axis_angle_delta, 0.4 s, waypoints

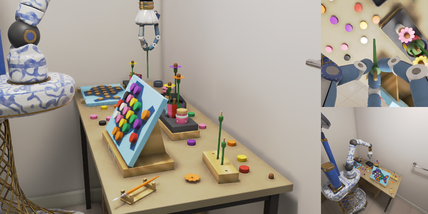R 524 -2 305, 0 -2 -100, 28 -96 1, 8, tips 0 -11 146, 11 7 146, -10 5 146. Base. Camera 138 -1485 535, 27 91 -30, 96 -29 -1

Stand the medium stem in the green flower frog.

position: 0.0 -0.1 0.0; rotation: 0.86 0.48 -0.19 0.1; gripper: 0.4; thumb: 0.0 1.7 -0.9; index: -2.1 -1.3 -1.4; middle: 2.0 -1.3 -1.4
base: 0.1 7.9 -0.1
